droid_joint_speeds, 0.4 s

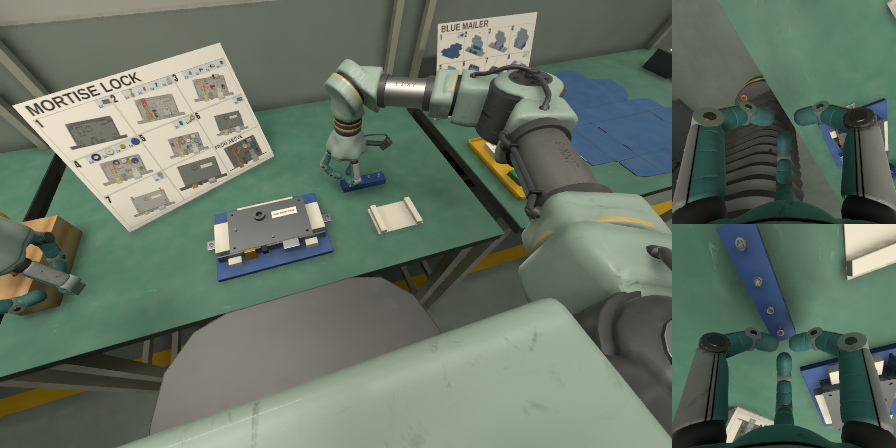R joints 86 33 -94 85 -123 100 72, 557 -188 42, 0 0 -100, -64 77 0, 15, tips 0 -16 132, 13 7 132, -13 8 133. L joints 98 71 -83 131 -121 122 21, 347 328 170, 0 0 -100, 100 4 0, 25, tips 0 21 132, 18 -10 133, -18 -10 133. Torso joints 313. Base. Camera 94 -21 537, 54 -17 -82, -29 -96 0

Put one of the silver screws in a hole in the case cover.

[-0.01, 0.00, 0.00, -0.01, 0.00, -0.01, 0.00, 0.90, 0.000, 0.000, 0.000, 0.000, 0.000, 0.000, 0.000, 0.000, 0.000, 0.00, 0.00, 0.00, 0.00, 0.00, 0.00, 0.00, 0.82, 0.000, 0.000, 0.000, 0.000, 0.000, 0.000, 0.000, 0.000, 0.000, 0.000, 0.000, 0.000, 0.000]
